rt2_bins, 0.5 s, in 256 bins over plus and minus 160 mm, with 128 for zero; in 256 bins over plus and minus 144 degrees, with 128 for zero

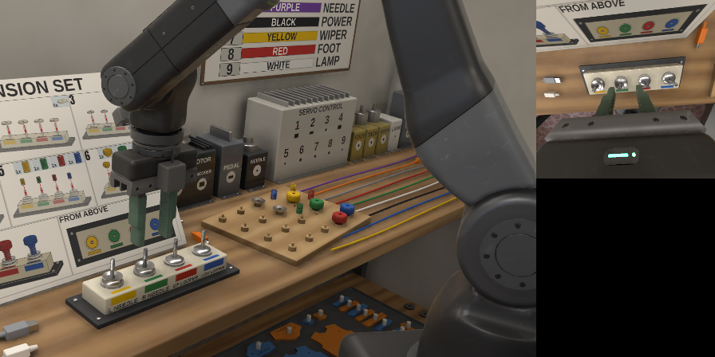R 375 337 93, 0 0 -100, 53 -85 0, 37. Base. Camera -448 431 492, 90 -28 -34, -25 -96 11

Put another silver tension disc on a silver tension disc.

0 185 66 137 128 128 129 169 128 128 128
